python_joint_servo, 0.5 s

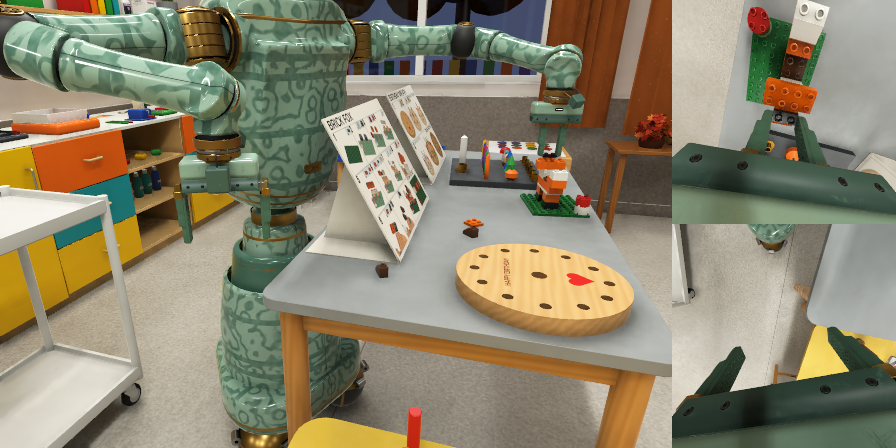R joints 111 91 -118 132 -129 92 -123, 334 -388 852, -1 0 -100, 68 74 0, 110. L joints 104 55 -108 69 -111 92 -74, 568 444 874, -1 1 -100, -86 -50 1, 31. Torso joints 264. Base. Camera 896 -775 1110, -61 71 -35, 76 65 -1
right.servo_j([1.934, 1.588, -2.063, 2.297, -2.256, 1.601, -2.140])
right.gripper.move(0.110)
left.servo_j([1.816, 0.954, -1.880, 1.211, -1.929, 1.611, -1.286])
left.gripper.move(0.031)
torso.move(0.264)
base.move(0.000, 0.000, 0.000)

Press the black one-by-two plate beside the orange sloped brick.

right.servo_j([1.934, 1.585, -2.063, 2.296, -2.255, 1.601, -2.139])
left.servo_j([1.797, 0.951, -1.877, 1.208, -1.931, 1.587, -1.272])
left.gripper.move(0.021)
